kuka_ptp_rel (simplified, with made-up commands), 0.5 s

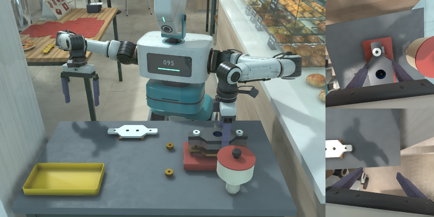R joints 146 80 -121 127 -73 98 -138, 344 -340 94, 14 1 -99, 8 -100 0, 128. L joints 117 55 -100 98 -73 100 -31, 452 295 96, -1 1 -100, 97 26 0, 80. Torso joints 192. Base. Camera 1384 386 788, -81 -27 -52, -31 95 -3

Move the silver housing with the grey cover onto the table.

L: PTP_REL {A1 3.60, A2 -2.62, A3 2.69, A4 -5.14, A5 2.84, A6 5.96, A7 -1.03}
L: GRIP(67.2)
